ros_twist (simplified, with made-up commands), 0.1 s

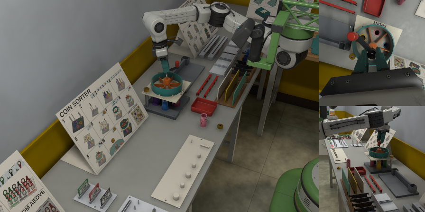R 835 175 218, -17 -10 -98, -46 89 -1, 23. Base. Camera 228 1434 1098, 36 -70 -62, -89 -45 -1

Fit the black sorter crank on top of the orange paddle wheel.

twist: {linear: {x: 0.000, y: 0.000, z: 0.000}, angular: {x: 0.00, y: 0.00, z: 0.00}}
gripper: {position: 0.013}
cmd_vel: {linear: {x: 0.000, y: 0.000}, angular: {z: 0.00}}
